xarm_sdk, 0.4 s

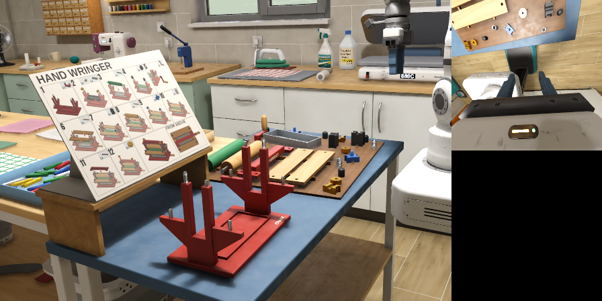R 288 -235 279, -6 13 -99, -3 -99 -13, 50. Base. Camera -148 1259 528, 56 -77 -30, -82 -57 -6
arm.set_servo_cartesian([287.8, -235.2, 278.9, -172.4, 3.9, -1.4])
arm.set_gripper_position(386)
base.move(0.0, 0.0, 0.0)

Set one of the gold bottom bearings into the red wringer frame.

arm.set_servo_cartesian([309.3, -127.6, 226.8, -165.5, 16.6, -2.6])
arm.set_gripper_position(254)
